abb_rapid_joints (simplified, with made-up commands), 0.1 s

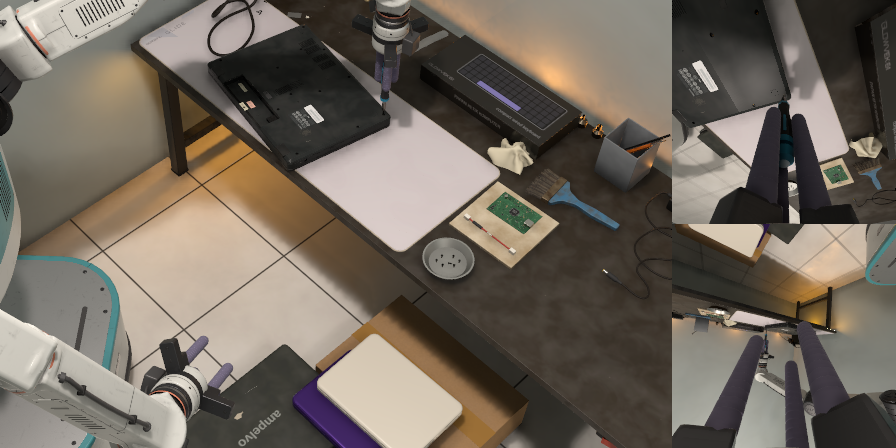R joints 157 27 -14 131 72 -52 -9, 473 -185 160, 22 79 -57, -70 -28 -66, 48. L joints 115 27 15 44 -2 -86 -46, 761 485 128, 0 0 -100, 87 49 0, 17. Torso joints 315. Camera 648 -1043 1582, 1 62 -78, 100 2 3
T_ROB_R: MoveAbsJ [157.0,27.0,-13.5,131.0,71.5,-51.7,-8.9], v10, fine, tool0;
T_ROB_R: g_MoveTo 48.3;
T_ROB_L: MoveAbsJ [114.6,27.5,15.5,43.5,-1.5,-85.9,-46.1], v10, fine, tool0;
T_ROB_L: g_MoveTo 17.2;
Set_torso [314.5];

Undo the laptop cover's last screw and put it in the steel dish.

T_ROB_L: MoveAbsJ [114.1,28.8,19.2,43.7,-5.3,-86.7,-66.4], v150, fine, tool0;
T_ROB_L: g_MoveTo 0.3;
